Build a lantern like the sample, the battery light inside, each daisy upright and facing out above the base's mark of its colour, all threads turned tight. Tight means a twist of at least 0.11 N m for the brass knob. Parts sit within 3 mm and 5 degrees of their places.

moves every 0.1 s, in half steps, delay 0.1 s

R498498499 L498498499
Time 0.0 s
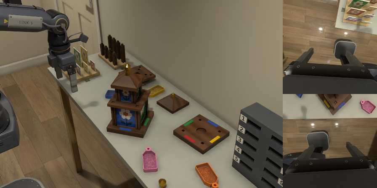C534 R426657503500600500559500420110e371571454 L338652648500600500560500420110e288572592

R498494499 L498492499
R498480499e500482500 L498480499e500482500
R499462497e498464499 L499462497e500464500
R499452497e500452500 L499452497e500452500
R498456499e500454500 L499454497e500454500
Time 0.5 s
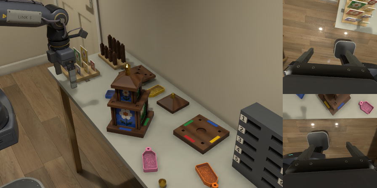C534 R426651503500600500559500420110e371568453 L338647648500600500560500420110e288569592

R498464499e502458501 L498464499e502458501
R498480499e502474501 L498480499e502476501
hold
hold
hold
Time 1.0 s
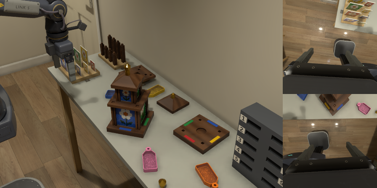C534 R426646503500600500559500420110e371560454 L338641648500600500560500420110e289561592

hold
R499486497
R497476496
R498472499
R498478499
R498486499
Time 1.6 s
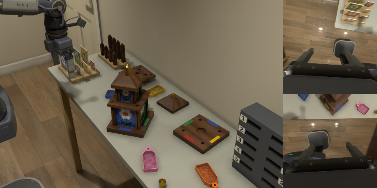C534 R426642503500600500559500420110e371560453 L338641648500600500560500420110e288561592

hold
hold
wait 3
R497498496
hold
hold
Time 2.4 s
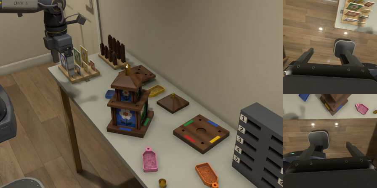C534 R426640503500600500559500420110e370560452 L338641648500600500560500420110e288561592

hold
B502498503
B509491511
B519480523
B529470535
R508504497 B537462544
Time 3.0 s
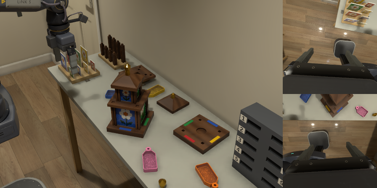C534 R432640507500600500563500422110e383560454 L338641648500600500563500422110e293561589

B543457551
B545455553
B546455555
B542458551
B536464544
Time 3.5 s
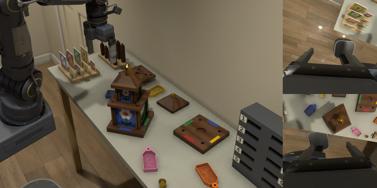C534 R460640523500600500575500433110e416560461 L345641647500600500575500434110e307561582

B528471535
B519480524
B509490511
hold
hold
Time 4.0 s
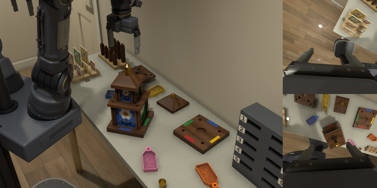C534 R477641536500600500582500442110e439560470 L349641647500600500582500442110e318561577

hold
hold
hold
hold
hold
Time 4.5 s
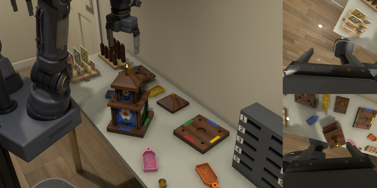C534 R476640536500600500581500442110e439560470 L348641647500600500582500442110e318561578

R504480488500498500500
R514468478500496500460
R537486450498492499460
R559518422496486500460
R571540402494482499500
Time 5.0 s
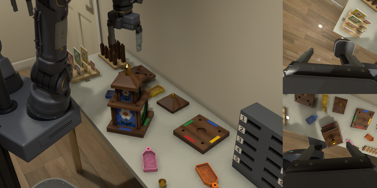C534 R480637531500600499583500445110e438561468 L348641647500600500582500442110e318561578

R577546396494482499460
R580548393494480499466
R582548390494480499500
R582550390494480499500
R581548391494480499500
